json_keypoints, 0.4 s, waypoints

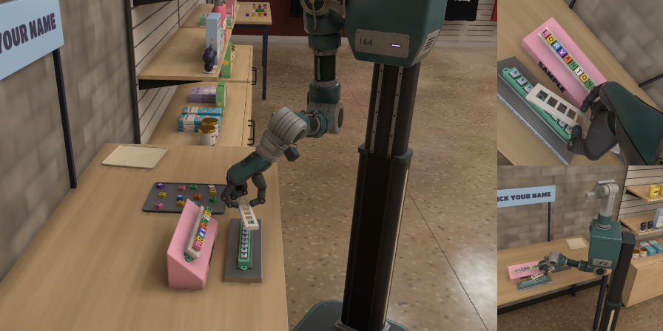R 419 -162 76, 0 0 -100, 73 -68 0, 15, tips 18 26 107, 18 66 108, 7 45 62, -10 43 56, -22 42 51. Base. Camera 1329 456 678, -76 -51 -41, -56 83 2
{"arm": {"points": [419.1, -161.8, 195.8, 406.4, -149.9, 75.8, 431.7, -173.3, 75.8], "thumb": [17.9, 26.0, 107.1], "index": [17.7, 65.9, 107.9], "middle": [6.6, 45.1, 62.2], "ring": [-10.1, 43.1, 55.8], "little": [-21.8, 41.6, 50.9]}, "base": [0.0, 0.0, 0.000]}

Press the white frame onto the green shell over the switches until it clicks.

{"arm": {"points": [475.6, -121.0, 181.8, 469.9, -113.0, 61.8, 480.9, -129.7, 61.8], "thumb": [18.5, 37.9, 102.1], "index": [19.6, 54.2, 102.6], "middle": [6.6, 45.2, 62.1], "ring": [-10.3, 43.4, 55.5], "little": [-21.0, 40.7, 51.6]}}
